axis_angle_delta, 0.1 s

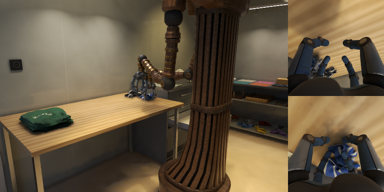R 623 -127 825, 0 0 -100, 100 0 0, 59, tips 0 -40 179, 40 0 179, 0 39 178, -39 0 179. L 534 113 959, 14 0 -99, -33 94 -5, 70, tips 0 45 179, 45 0 179, 0 -45 179, -45 0 179. Base. Camera -762 1408 1319, 67 -71 -22, -72 -69 0

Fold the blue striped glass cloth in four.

right position: 0.0 0.0 -0.4; gripper: 6.1; thumb: 0.0 0.0 0.0; index: 0.0 0.0 0.0; middle: 0.0 0.1 0.1; ring: 0.0 0.0 0.0
left position: 0.0 0.0 0.0; thumb: 0.0 0.0 0.0; index: 0.0 0.0 0.0; middle: 0.0 0.0 0.0; ring: 0.0 0.0 0.0
base: 0.0 0.0 0.0
